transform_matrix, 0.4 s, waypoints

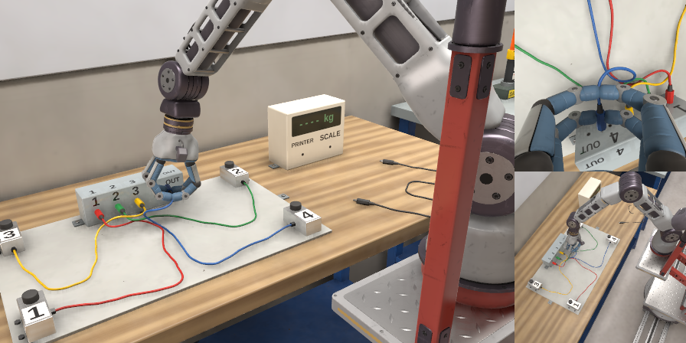R 786 306 939, 2 22 -98, 25 94 22, 0, tips 18 -6 130, 18 5 130, -18 11 129, -18 -11 129. Camera -97 641 1398, 78 -49 -40, -55 -84 -3
matrix: -0.967 0.254 0.022 0.786 0.253 0.943 0.217 0.306 0.035 0.215 -0.976 0.939; gripper: 0.000; thumb: 0.018 -0.006 0.130; index: 0.018 0.005 0.130; middle: -0.018 0.011 0.129; ring: -0.018 -0.011 0.129

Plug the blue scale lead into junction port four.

matrix: -0.997 0.080 -0.020 0.797 0.073 0.969 0.236 0.314 0.038 0.233 -0.972 0.910; thumb: 0.018 0.012 0.114; index: 0.018 -0.024 0.104; middle: -0.018 -0.016 0.107; ring: -0.018 0.018 0.107
